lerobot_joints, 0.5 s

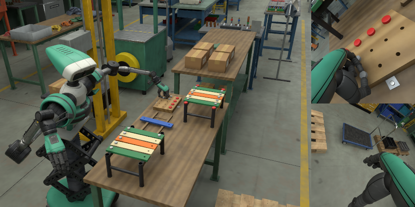R joints -31 62 91 119 64 -110 31, 286 -576 305, 0 1 -100, 70 -71 0, 96, tips 15 -12 123, 21 106 124, 4 106 125, -13 107 122, -28 104 102. L joints 83 83 -92 60 127 -45 -50, 500 628 23, 0 0 -100, -98 18 0, 5, tips 18 -32 106, 18 -60 107, 7 -43 71, -10 -40 63, -21 -39 57. Torso joints 197. Base. Camera 948 -1514 1179, -21 85 -48, 97 23 -2
{"right_j1.pos": -31.1, "right_j2.pos": 62.5, "right_j3.pos": 91.5, "right_j4.pos": 119.2, "right_j5.pos": 64.4, "right_j6.pos": -110.4, "right_j7.pos": 31.4, "right_grip.pos": 100, "right_thumb_x.pos": 15.0, "right_thumb_y.pos": -12.0, "right_thumb_z.pos": 123.1, "right_index_x.pos": 21.1, "right_index_y.pos": 105.7, "right_index_z.pos": 124.2, "right_middle_x.pos": 4.0, "right_middle_y.pos": 106.3, "right_middle_z.pos": 125.3, "right_ring_x.pos": -12.5, "right_ring_y.pos": 106.7, "right_ring_z.pos": 121.6, "right_little_x.pos": -28.1, "right_little_y.pos": 104.4, "right_little_z.pos": 102.2, "left_j1.pos": 83.5, "left_j2.pos": 83.0, "left_j3.pos": -91.8, "left_j4.pos": 60.1, "left_j5.pos": 127.1, "left_j6.pos": -44.6, "left_j7.pos": -50.4, "left_grip.pos": 5, "left_thumb_x.pos": 17.9, "left_thumb_y.pos": -31.7, "left_thumb_z.pos": 105.7, "left_index_x.pos": 18.3, "left_index_y.pos": -60.2, "left_index_z.pos": 107.0, "left_middle_x.pos": 6.6, "left_middle_y.pos": -43.2, "left_middle_z.pos": 71.2, "left_ring_x.pos": -9.7, "left_ring_y.pos": -40.0, "left_ring_z.pos": 63.1, "left_little_x.pos": -20.9, "left_little_y.pos": -38.8, "left_little_z.pos": 57.0, "t1.pos": 197.0, "forward.pos": 0.0, "left.pos": 0.0, "turn_left.pos": 0.0}

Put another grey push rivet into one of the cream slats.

{"right_j1.pos": -31.1, "right_j2.pos": 62.5, "right_j3.pos": 91.5, "right_j4.pos": 119.2, "right_j5.pos": 64.4, "right_j6.pos": -110.4, "right_j7.pos": 31.4, "right_grip.pos": 100, "right_thumb_x.pos": 14.9, "right_thumb_y.pos": -12.0, "right_thumb_z.pos": 123.1, "right_index_x.pos": 21.1, "right_index_y.pos": 105.6, "right_index_z.pos": 124.3, "right_middle_x.pos": 3.9, "right_middle_y.pos": 106.3, "right_middle_z.pos": 125.3, "right_ring_x.pos": -12.6, "right_ring_y.pos": 106.7, "right_ring_z.pos": 121.6, "right_little_x.pos": -28.1, "right_little_y.pos": 104.3, "right_little_z.pos": 102.2, "left_j1.pos": 84.8, "left_j2.pos": 84.0, "left_j3.pos": -90.9, "left_j4.pos": 61.3, "left_j5.pos": 124.6, "left_j6.pos": -46.2, "left_j7.pos": -48.4, "left_grip.pos": 0, "left_thumb_x.pos": 17.8, "left_thumb_y.pos": -36.7, "left_thumb_z.pos": 103.7, "left_index_x.pos": 19.3, "left_index_y.pos": -53.7, "left_index_z.pos": 104.7, "left_middle_x.pos": 6.6, "left_middle_y.pos": -43.3, "left_middle_z.pos": 66.3, "left_ring_x.pos": -9.6, "left_ring_y.pos": -40.0, "left_ring_z.pos": 58.4, "left_little_x.pos": -20.6, "left_little_y.pos": -39.9, "left_little_z.pos": 52.8, "t1.pos": 197.0, "forward.pos": 0.0, "left.pos": 0.1, "turn_left.pos": 0.0}
